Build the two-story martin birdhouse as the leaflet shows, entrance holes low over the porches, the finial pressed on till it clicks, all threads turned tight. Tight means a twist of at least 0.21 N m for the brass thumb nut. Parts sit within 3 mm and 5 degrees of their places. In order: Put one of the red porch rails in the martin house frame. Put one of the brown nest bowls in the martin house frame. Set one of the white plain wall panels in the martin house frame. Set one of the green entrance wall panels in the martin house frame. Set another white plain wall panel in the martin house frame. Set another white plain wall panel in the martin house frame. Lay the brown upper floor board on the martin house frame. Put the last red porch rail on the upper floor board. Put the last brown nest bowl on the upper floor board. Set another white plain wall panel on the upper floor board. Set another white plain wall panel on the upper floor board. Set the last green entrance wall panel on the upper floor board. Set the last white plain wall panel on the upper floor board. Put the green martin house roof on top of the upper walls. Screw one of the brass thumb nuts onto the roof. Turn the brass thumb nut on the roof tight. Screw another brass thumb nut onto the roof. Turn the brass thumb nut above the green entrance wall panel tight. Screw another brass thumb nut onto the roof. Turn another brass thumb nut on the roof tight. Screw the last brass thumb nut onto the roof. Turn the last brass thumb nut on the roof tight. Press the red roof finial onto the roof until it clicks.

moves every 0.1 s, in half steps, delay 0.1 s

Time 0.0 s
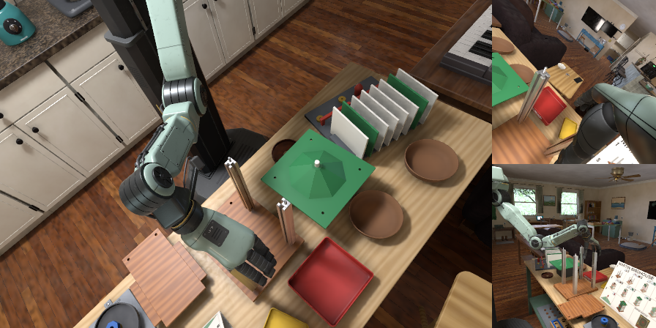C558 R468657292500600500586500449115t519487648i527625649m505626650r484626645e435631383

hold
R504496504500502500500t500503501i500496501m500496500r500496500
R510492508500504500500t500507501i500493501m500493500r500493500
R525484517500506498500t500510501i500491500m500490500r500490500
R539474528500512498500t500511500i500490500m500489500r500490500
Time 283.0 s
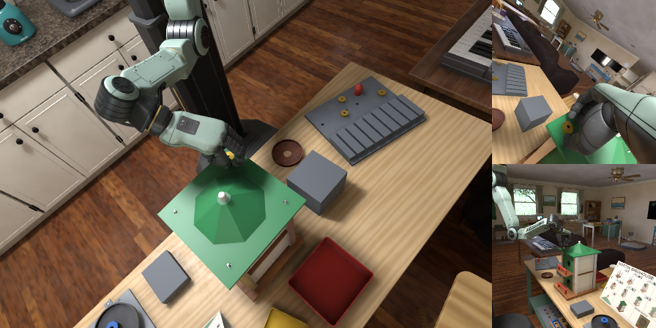C558 R462641343515599496596485476024t519535648i530579649m508579648r487548578e438618426

R506504508507490526500t503521494i499491498m500491497r500500496
R506504508505494518500t502493502i501505502m500507503r500500503
R506504508502496510500t503490502i501505502m500511504
Rt504490502i501505501m501511504
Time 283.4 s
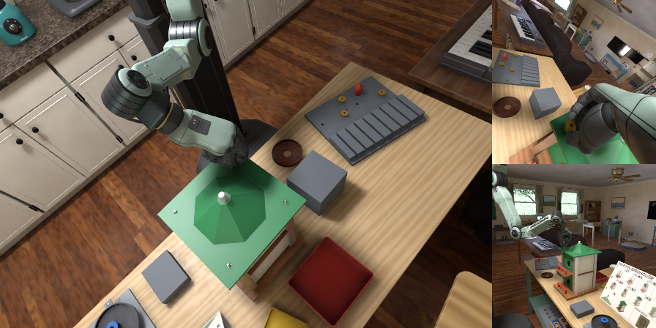C558 R462642344501600500598499481026t519534648i531580650m508579649r487548579e441617424

Ri500501500m500503501
Rt500499500
Rt499502500
Ri500499500m500499500
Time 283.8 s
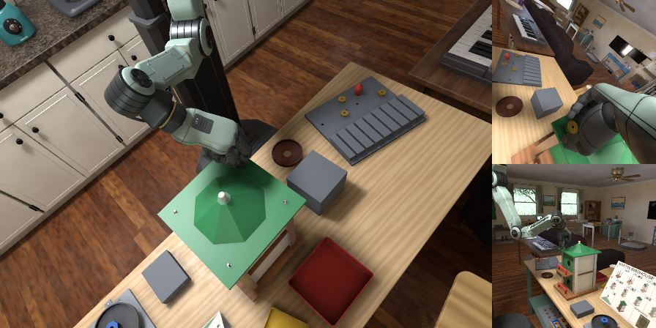C558 R462642344500600500598500481033t520529649i531581650m508582650r487548580e441617424

R500500500500502500500t499504500i500498500m500497500
R500500500500504500500t499506500i500494500m500494500
R500500500500508500500t500506500m500494500
R500500500500514500500t500506500i500494500m500494500
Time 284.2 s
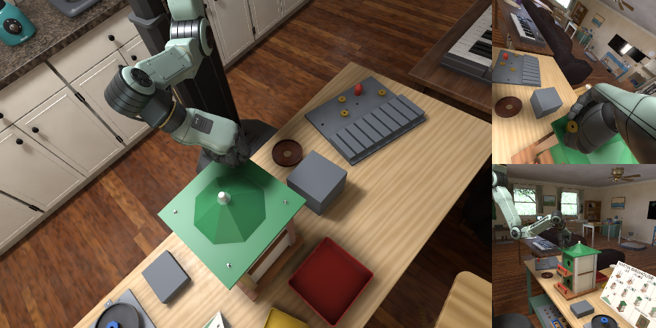C558 R462642344500600500597500478023t519535649i531576650m508577651r487548580e441617424

R500500500500524500500t500503499i500499500m500499499
R500500500500544502500t501509497i499496498m500497497r500500498
R500500500500562502500t502515495i499493497m500494496r500500496
R500500502498574500500t503518495i498491497m500492497
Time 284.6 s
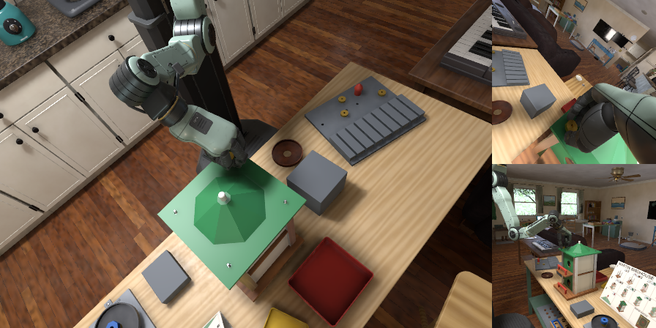C558 R462642344500600501586501448019t519537648i531576650m508575649r487548578e442621432

R502500502498580500500m500493498r500500496
R502498502498580500500r500500497
R502498502498576500500r500500497
R502500502500574500500r500501497
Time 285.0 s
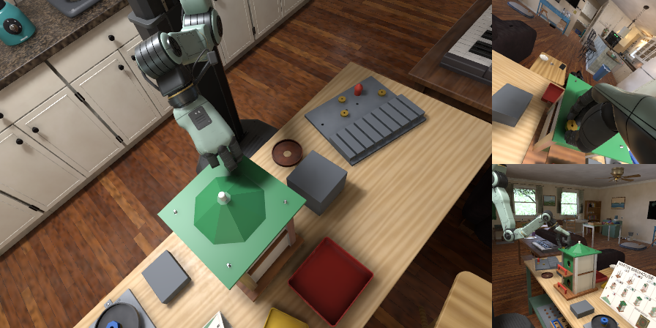C558 R462642344500600501541500409018t519538648i530576650m508574649r487548573e446624446

R502500502500572502500
R502498502498572502500i499490497r500501497
R502498500498572502500
R502498500500572502500r500501497
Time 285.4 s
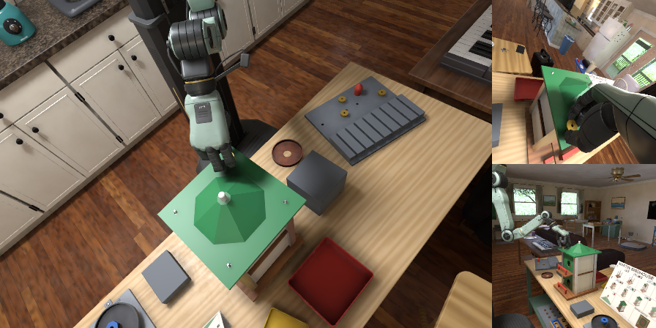C558 R462642344500600500487500401018t519538648i531576650m508574649r487550570e449625450

R502498500500572500500
R502500500500574500500
R502498500502576502500r500502499
R502498500502574502500
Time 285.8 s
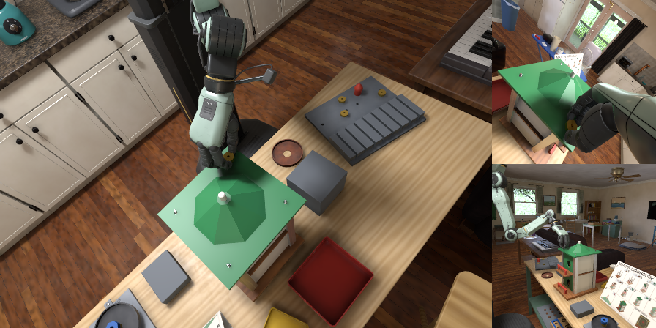C558 R462642344501600500436500423018t518538648i531575650m508575649r487551568e454624443

R502498500500564502500
R500498500500546502500
R500498500502528500500t505516495
R500498502502512500500
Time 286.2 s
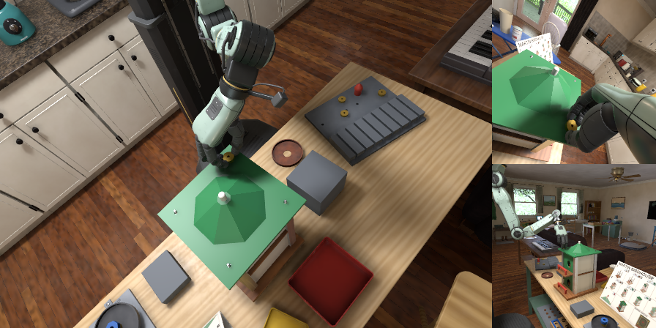C558 R462642344500600500413500451018t518538648i531575650m508575650r487552567e458621436

Rt505516495i498492497
Rt504511497i498493498m499496498
Rt504512497
R500498500t503514496i499491497m500495498
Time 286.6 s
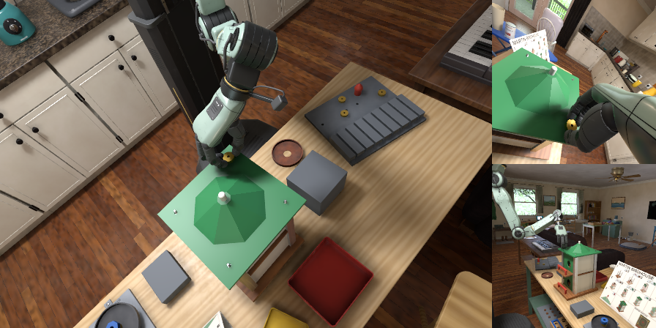C558 R462642344500600500412500452019t520538648i531576650m508574649r487552567e458621435

Rt503516495i499489497m500494498
Ri499490497
Rt502511497i498492498m500497499
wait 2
R500498500500498500500t501507498i499495498m500498499
R500498500500494500500t500502500i500499500m500499500
R500498500500486500500t500499500i501500500m500501500
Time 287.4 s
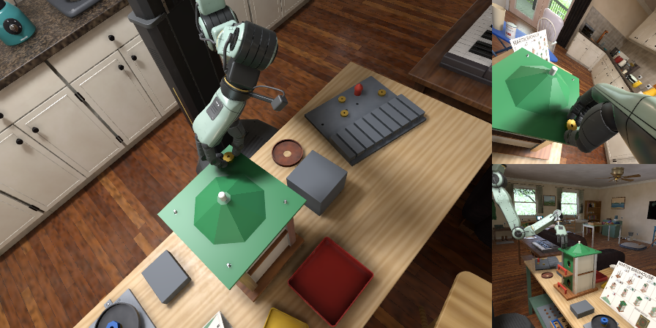C558 R462642344500600500413500451019t520537648i531576650m508574649r487552567e458621436

R500498500500476500500i500501500
R500498502500452500500m500501500
R500500500500428500500t500499500i500501500m500501500
R498500502500420500500t500496500i500504500m500504500
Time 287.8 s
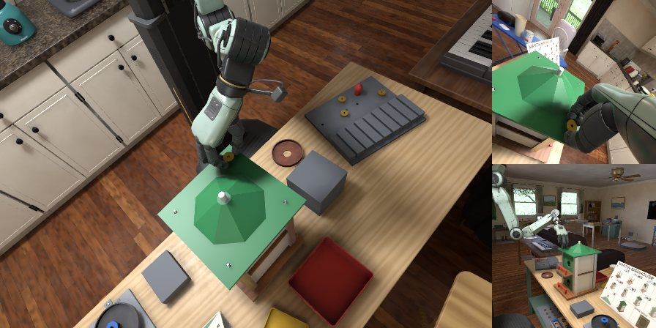C558 R462642344499600501430500428022t520536649i531578650m508576650r487552567e454623443

R498500502498422498500m500504500
R500500500498424498500i500502500
R500500500500428498500r500498505
R498502500500430498500r500499506
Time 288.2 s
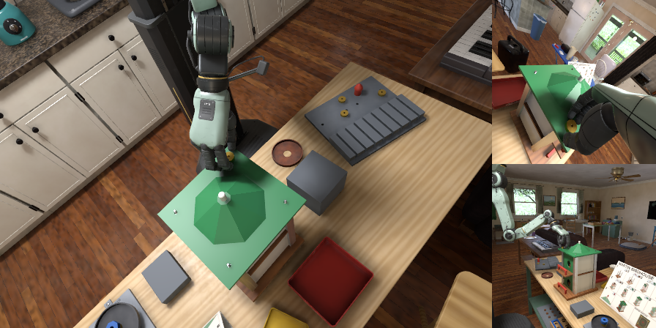C558 R462642344499600500476500403029t520532649i531581650m508580650r487552567e450625449

R498500500498428498500r500499506
R498500500500428498500r500499506
R498500500500428500500r500498505
R500502498500426500500r500498505
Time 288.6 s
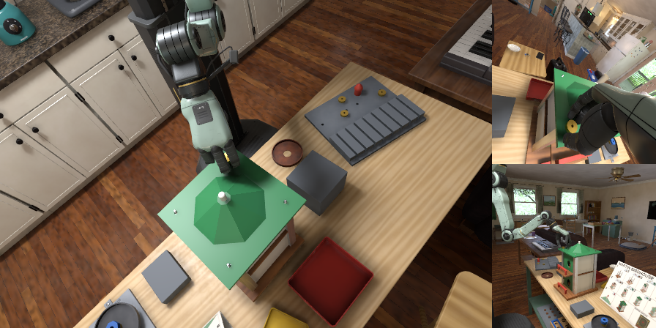C558 R462642344499600500536500407030t520532649i531581650m508580650r487550576e446624446

R500502498502422498500
R498500498502418498500
R498500500502416498500
R500500500502422500500
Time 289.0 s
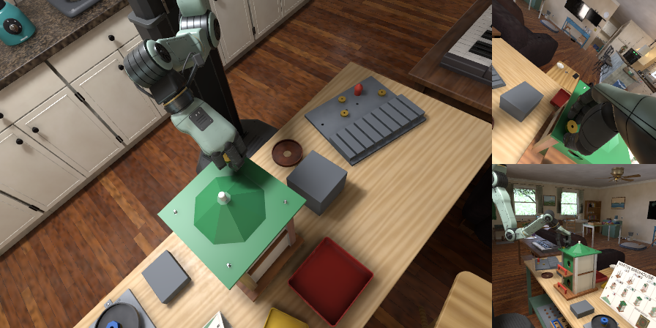C558 R462642344499600499578500438030t520532649i531581650m508580650r487548580e443622436

R500498500502442500500
R500498500502464500500
R500500500502482500500
R500500502
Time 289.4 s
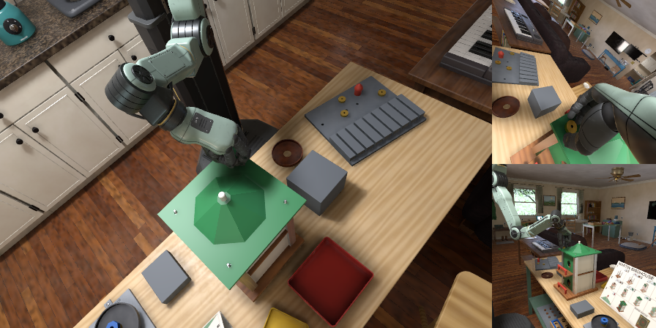C558 R462642344500600499598500480030t520532649i531581650m508580650r487548580e441617424

hold
hold
hold
hold
hold
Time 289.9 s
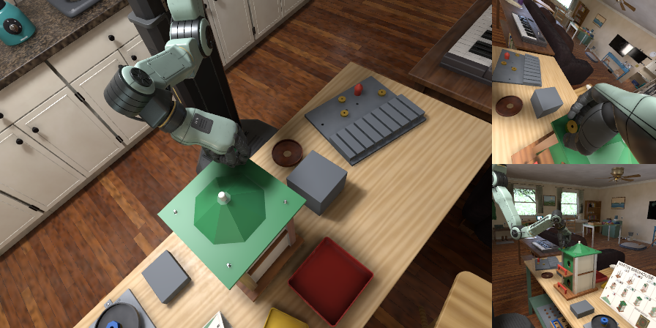C558 R462642344500600500598500481030t520532649i531581650m508580650r487548580e441617424

R500502500
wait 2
Ri500499500
R502500500500504500500t500504500i500495500m500496500
R502500500500508500500t500505500i500494500m500495500
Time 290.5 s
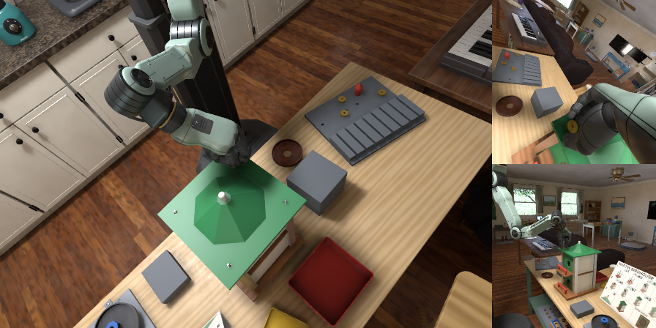C558 R462642344500600500598500480029t520532649i531580650m508580650r487548580e441617424

R500500502500514500500i500494500m500495500
R500500502500524500500t500499500i500495500m500495500
R500500500500544500500t501506499i499497499m500498499r500500499
R500500500500562500500t502513497i499495498m500496498r500500496
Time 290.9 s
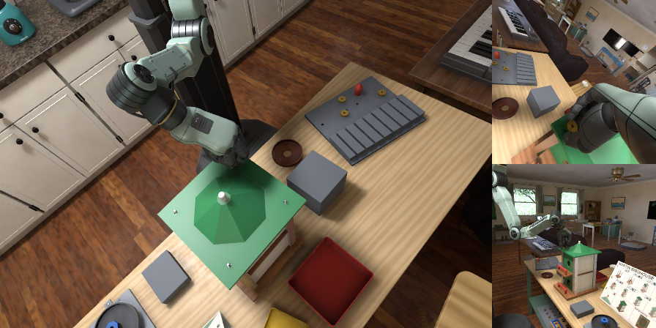C558 R462642344500600500594500465022t519534649i531574651m508575650r487548580e442619429

R500500502500574500500t502519494i498493497m500494496
R500500502498580500500m500493497r500500496
R500500500498580502500t503517495i499492498m499490497r500500497
R500498500498576502500r500500497
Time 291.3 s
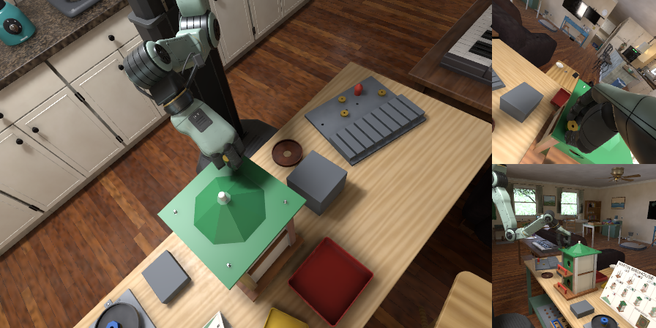C558 R462642344500600501566500425018t518538648i531574650m508576649r487548576e444623440

R500498500498574500500m499489496r500501497
R500498500498572500500m500491496r500501497
R500500502500572502500
R500500502500572502500t506516495r500501497
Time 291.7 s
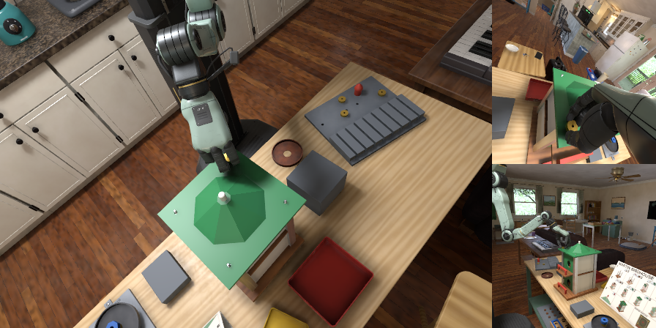C558 R462642344500600500508500400016t517538648i532573650m508574650r487549571e448625450

R500498502500572502500
R498498500500572500500
R498500500500576500500t508515496m500489495r500501498
R496500502502576502500
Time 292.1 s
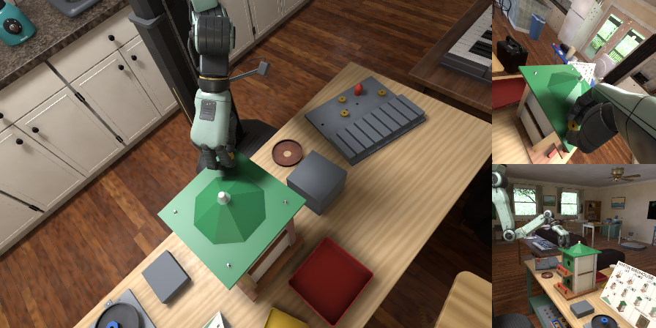C558 R463642344501600500455500411016t516539647i532572650m508576650r487550569e452624446

R496500502502574502500
R496500502502566502500
R498498504502548500500t511516496i497492497m499489496r500501500
R502500502500528500500
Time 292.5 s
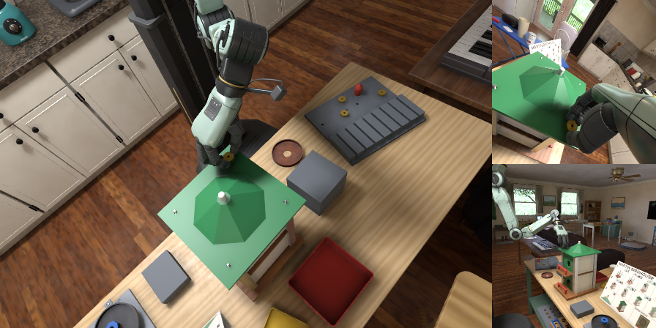C558 R462642344500600500417500445017t515538648i532574650m508573649r487551567e457622437

R502500498t511517495i497488496m499494498
R502500498502504500500
hold
hold
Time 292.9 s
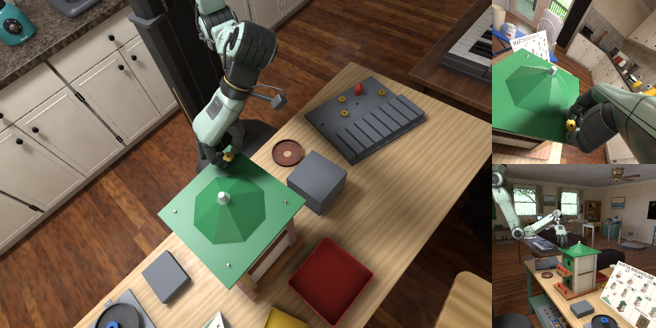C558 R462642345500600500412500452016t517538648i532575650m507572648r487552567e458621436

R500500500500498500500t503511497i498492498m500497499
R500500500500494500500t499502500i500498500m500499500
R502500500500488500500t498500500i500501500m500501500
R502500500500476500500t498499500
